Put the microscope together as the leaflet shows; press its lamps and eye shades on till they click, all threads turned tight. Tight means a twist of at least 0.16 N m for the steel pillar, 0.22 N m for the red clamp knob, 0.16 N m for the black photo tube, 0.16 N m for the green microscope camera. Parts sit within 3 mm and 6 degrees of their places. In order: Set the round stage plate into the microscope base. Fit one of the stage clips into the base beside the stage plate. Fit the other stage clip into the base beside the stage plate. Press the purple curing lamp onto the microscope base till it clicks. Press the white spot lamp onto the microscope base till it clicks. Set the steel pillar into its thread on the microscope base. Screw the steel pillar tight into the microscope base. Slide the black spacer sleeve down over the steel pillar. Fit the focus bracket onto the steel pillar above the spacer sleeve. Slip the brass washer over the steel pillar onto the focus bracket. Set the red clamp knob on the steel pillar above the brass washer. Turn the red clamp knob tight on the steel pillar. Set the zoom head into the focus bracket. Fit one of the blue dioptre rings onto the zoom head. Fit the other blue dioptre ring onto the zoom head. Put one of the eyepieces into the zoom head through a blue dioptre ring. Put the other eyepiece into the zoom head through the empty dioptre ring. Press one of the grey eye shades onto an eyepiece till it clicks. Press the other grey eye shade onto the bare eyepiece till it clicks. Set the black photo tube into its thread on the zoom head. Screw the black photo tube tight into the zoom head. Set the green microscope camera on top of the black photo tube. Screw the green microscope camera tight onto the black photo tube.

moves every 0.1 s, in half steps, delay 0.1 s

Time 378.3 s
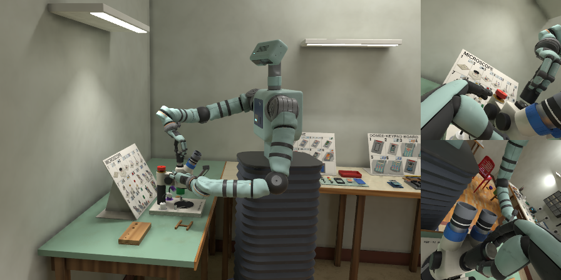C510 R467593656500600501566501425026t512520604i521559605m506558605e491553730 L472612636499513599599514500080t512510603i520414605m506411605e568603583

L504504548500500500500
L502502543
L500500538
L501500536
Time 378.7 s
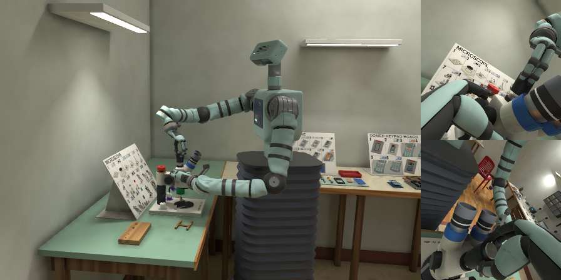C510 R467593656500600501566501425026t512520604i521559605m506558605e491553730 L472613646499513599599514500080t512510603i520414605m506411605e567605588

L501502531
L502500519
Li500497499
hold
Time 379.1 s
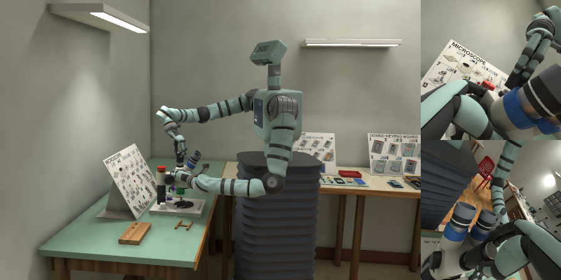C510 R467593656500600501566501425026t512520604i521559605m506558605e491553730 L472614650499513599599513500080t512510603i520412605m506411605e566606590

Rt505526491 Lt500498501i501500500m500502500
Lt500496501i500501500m500505500
Lt500495501i500501500
Lt500495501m500505500
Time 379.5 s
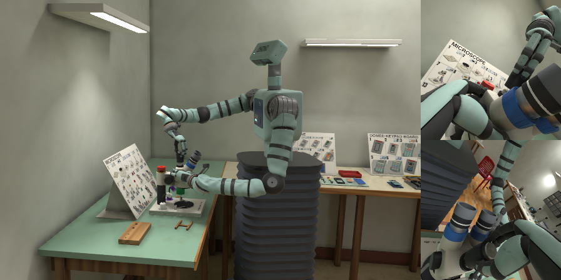C510 R467593656500600501566501425026t514520604i521559605m506557605e491553730 L472614650499513599599513500080t512509604i520412604m506415605e566606590

Lt501500500m500505500
Lt500499501m500505500
Lm500505500
Lt500494502i500503501m500502500
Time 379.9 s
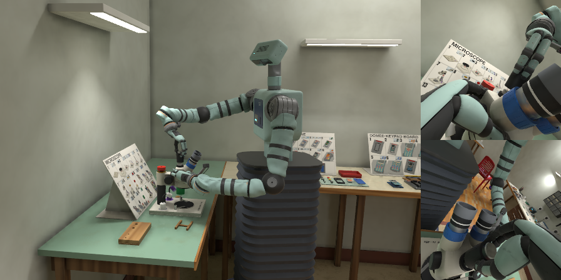C510 R467593656500600501566501425026t514519605i521559605m506557605e491553730 L472614650499513599599513500080t513509604i520412605m506419605e566606590

Lt500481504i500510503m500508500
Lt501468503i499516504m499515499
Lt501464501i499518503m499517498
Rt501526491m499488495 Lt501465501i499518503m500519498
Li499518503
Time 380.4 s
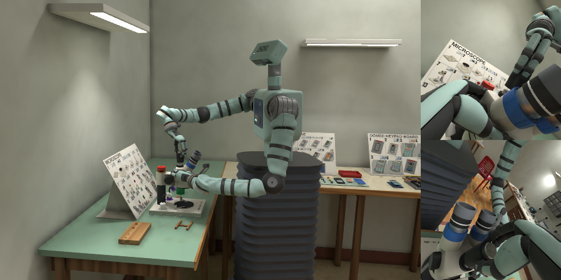C510 R467593656500600501566501425026t514519605i521559605m506557605e491553730 L472614650499513599599513500072t513503605i519415606m505420605e566606590

Lt500467500m500520498
hold
hold
R504498502
R504502502
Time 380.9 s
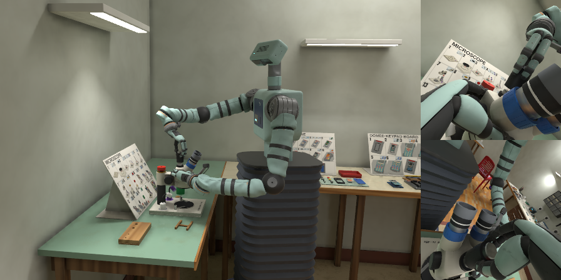C510 R467593656500600501566501425026t513520604i521559605m505557605e491554730 L472614650498513599599513500072t513503605i519415606m505420605e567606590

R502504501
R501506503
R501506503
R504506502
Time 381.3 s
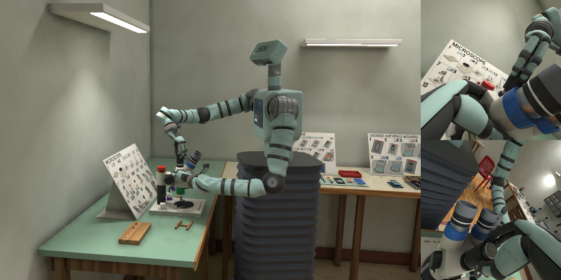C510 R467595656500600501566501425026t513520604i521559605m505557605e492555730 L472614650498513599599513500072t513503605i519415606m505420605e567606590

R504508502 Lt499467500
R502508501
R504496502
hold
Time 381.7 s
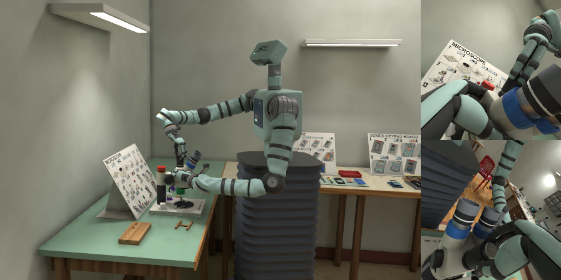C510 R467596656500600500566500425026t513519604i521559605m505557605e492555730 L472614650498513599599513500072t513503605i519416606m505420605e566606590

hold
hold
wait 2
R501498503500548500500t502531488i497484495m500487495
R501498503500596500500t503537483i497480493m500484493
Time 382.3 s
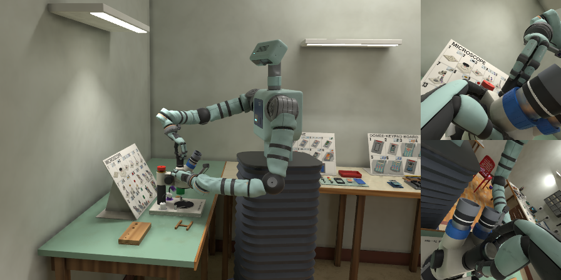C510 R467596656500600501562501422026t513519604i521559605m505557605e492556734 L472614650498513599599513500072t513503605i519416606m505421606e566606590

R502498505499612502500t504538483m500483493 Lt498467500i500517502
R502498505499614502500e512504565
R503498504497614501500m499482492
R504498502498614499500
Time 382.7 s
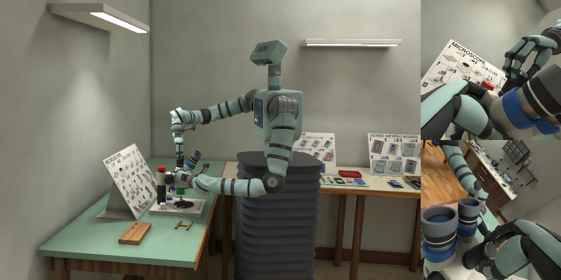C510 R467596657500600501482501402025t512520604i521558605m505557605e494557748 L472614650499513599599513500071t513503605i519417606m505420606e566606590

R504498502500614500500e500506487
R504498502499614502500
R504498502499614502500
R504498500500614500500t505529489i497484495m501487494
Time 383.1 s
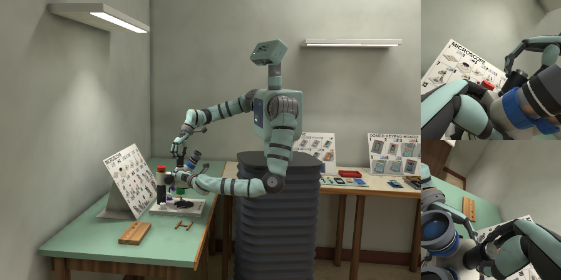C510 R467596657501600500413501450025t511520604i521558605m503556605e494558741 L472614650499513599599513500071t513503605i520417606m505420606e566605590

R504498500502614501500t502510498i499495499m501495499
R503498499504606502500t500499500i500501500m500501500e492478408
R503498499503564504500i500501500
R503496499501518503500t500499500i500502500m499502500
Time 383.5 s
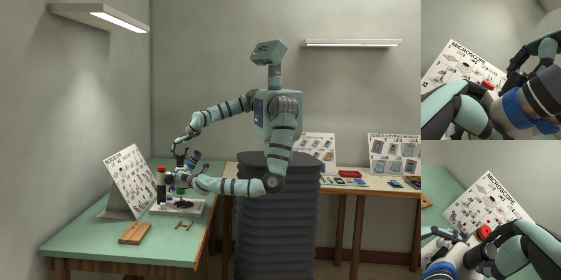C510 R467596657500600500404500527028t510518605i521560605m504558605e492555725 L472614650499513599599513500071t513503605i520417606m505420606e566606590

R502496501502496501500t501499500i500502500m500502500
R501498503500486500500t501494500i500506500m500505500
R501498503500454500500t502492500i499507500m501508500
R502498501501418498500t502494500i499504500m501506500
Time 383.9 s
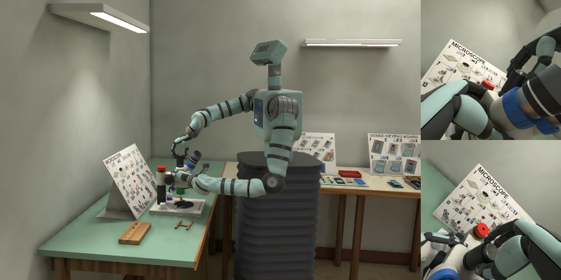C510 R467596657500600500402500520036t511515605i521564605m503562605e493558728 L472614650499513599599513500071t513503605i520417606m505420606e566606590

R501496503500402500500t502498500i499501500m502503500
R501496503499400502500t501501500 Lt497468500i500515502
R500496500498398499500
R500496500498398499500
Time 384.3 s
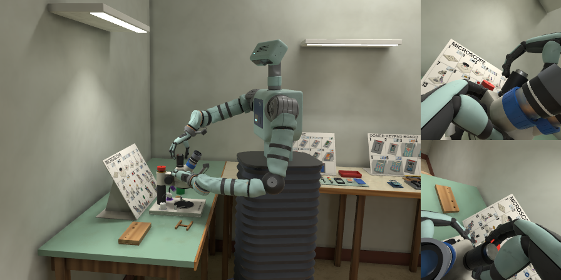C510 R467596657500600501414501449043t513511605i520566605m505566606e494559744 L472614650499513599599513500071t513503605i520417606m505420606e566606589

R500496500498398499500t500501500
R500496500498400499500
R500496500498400499500
R500496500498400499500
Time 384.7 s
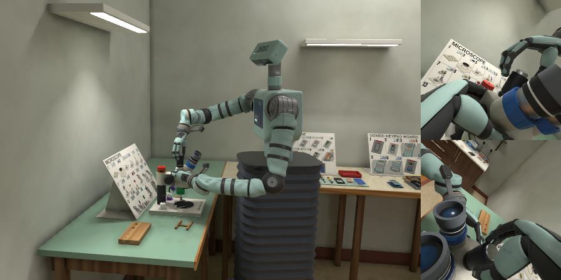C510 R467596656500600502474501404042t513512605i520566605m505566606e494557747 L472614650499513599599513500071t513503605i520417606m505420606e566606589

R501496498498400499500e493504448
R503496499499398497500
R504496500499398497500
R505496498501400498500t500503500i500497500m500497500
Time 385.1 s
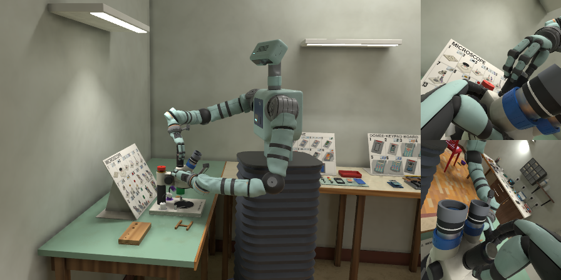C510 R467596656500600500549500413042t513512605i520566605m505566606e492555734 L472614650499513599599513500071t513503605i520417606m505420606e566605590

R505496498500400500500t500505500i500495500m500495500
R504496500500406500500t500505500i500495500m500495500
R504496502502442501500t500505500i500495500m500494500
Rt500504500i500495500m500494500
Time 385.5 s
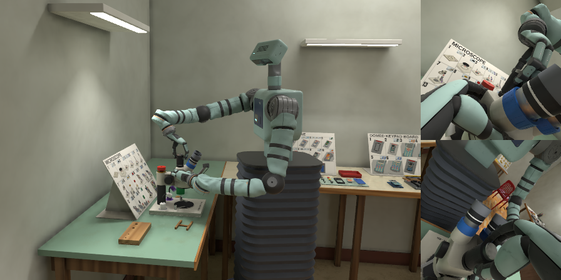C510 R467596656501600499594499465033t513516605i520561605m505562606e492549715 L472614650499513599599513500071t513503605i520417606m505420606e566605590

R503496504502496501500t500499500i500495500m500494500
Ri499500500m500497500
Rt501516496i499493498m500494497
R502498501502508501500t503531490i498487496m499487494
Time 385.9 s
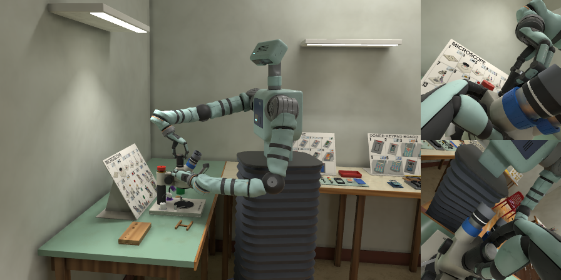C510 R468596656500600500595500469030t513516605i520560606m505557606e492549714 L472614650499513599599513500071t513503605i520417606m505420606e566605590

R501498503502544501500t503535486i498483494m499484492
R501496503500584500500t503533487i498483495
R500496504499600502500t504535485i498481494m500483492
R500496504499602502500t505538483i497480494m500481492
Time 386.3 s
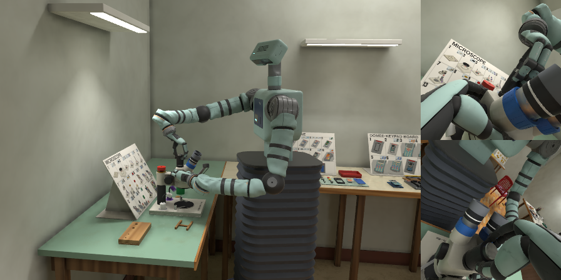C510 R467596656500600501573501432026t512519604i520558605m505557605e492554730 L472614650499513599599513500071t513503605i520417606m505420606e566605590

R501498503497604501500i497480493
R501498503497604501500m499481491
R503498504498602499500
R503498504498602499500 Lt497469500i500514502m500520498
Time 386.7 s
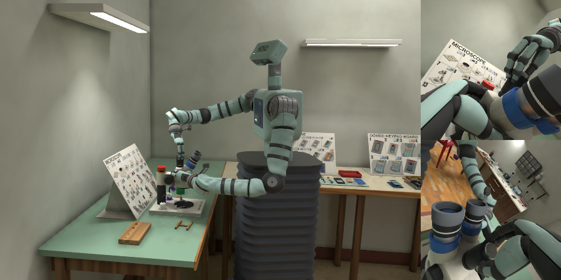C510 R467596656499600501503501400026t512519604i521558605m507557605e494556746 L472614650499513599599513500071t513503605i520417606m505420606e566605590

R504498502500602500500e501496516
R504498502499602502500
R504498502499602502500
R504498500500602500500
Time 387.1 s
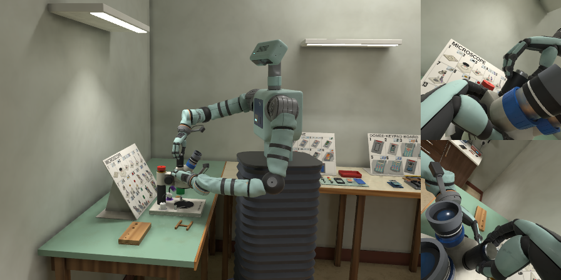C510 R467596657500600501432501426026t511519604i521557605m507557605e493555746 L472614650499513599599513500071t512503605i520417606m506420606e566606589

R504498500500604500500
R504498500499604502500t506530489i497486496m498485494
R504498500501604503500t502511498i499495499m499495498
R504498500502596501500t500499500i500501500m500501500
